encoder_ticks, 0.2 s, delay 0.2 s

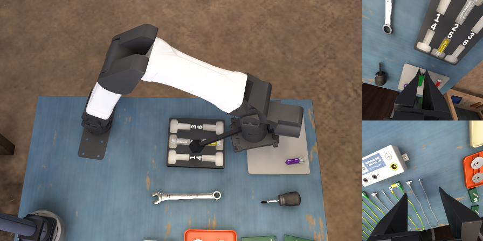R joints 0 26 75 81 90 1, 397 -296 115, -2 0 -100, 1 100 0, 75. L joints 4 21 91 59 92 22, 422 266 66, 16 3 -99, -31 95 -2, 13. Camera 346 -56 989, -7 37 -93, 99 16 -1
2053,2341,2896,2969,3071,2061,75,2093,2291,3081,2719,3100,2294,13

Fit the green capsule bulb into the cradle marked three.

2053,2341,2896,2969,3071,2061,75,2049,2087,3330,2674,3085,2179,12
